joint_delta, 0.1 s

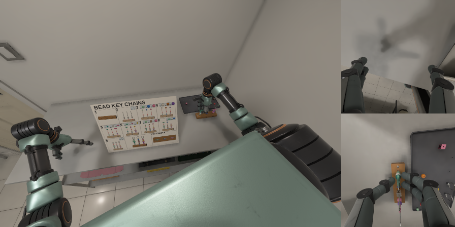R joints 8 41 102 42 -106 25, 443 -424 880, 0 0 -100, 96 -29 0, 13, tips 0 -15 146, 12 15 147, -12 14 147. L joints 23 17 90 17 -113 90, 522 340 876, 0 0 -100, 0 -100 0, 126, tips 0 75 145, 12 -74 147, -12 -74 147. Torso joints 734. Base. Camera 119 -33 1486, 52 -26 -81, -44 -90 0

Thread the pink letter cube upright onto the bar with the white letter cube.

R500500500500500500502t500499500i500501499m500501500 B500500500
